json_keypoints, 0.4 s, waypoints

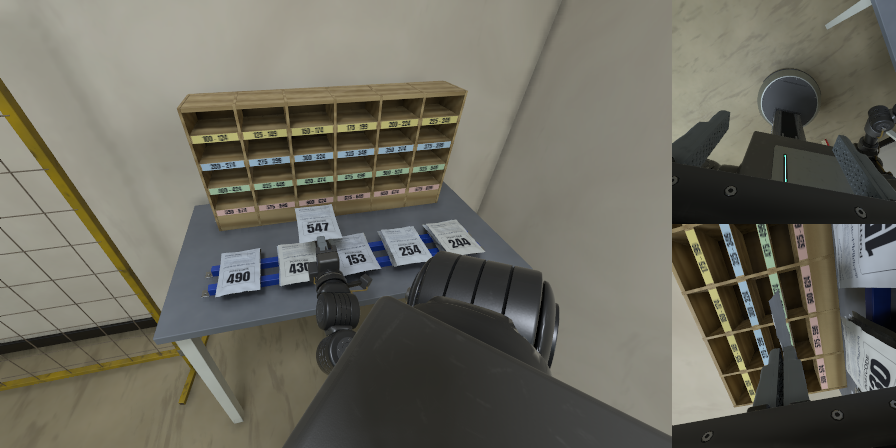R 420 -490 914, 70 -71 0, 0 0 -100, 3. L 300 119 1289, 0 0 -100, 0 -100 0, 110. Base. Head -57 39. Camera 97 -72 1401, 43 -65 -63, -83 -55 0
{"right": {"points": [335.1, -405.0, 914.0, 419.7, -490.1, 925.4, 419.7, -490.1, 902.6]}, "left": {"points": [299.9, 119.5, 1409.0, 299.9, 54.2, 1289.1, 299.8, 184.2, 1288.9]}, "base": [0.0, 0.0, 0.000], "head": [-0.986, 0.680]}

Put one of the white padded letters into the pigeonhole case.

{"right": {"points": [252.6, -535.5, 932.0, 337.5, -620.3, 942.2, 337.5, -620.3, 921.8]}, "left": {"points": [299.8, 119.8, 1409.0, 299.9, 54.6, 1289.1, 299.7, 184.6, 1288.9]}}
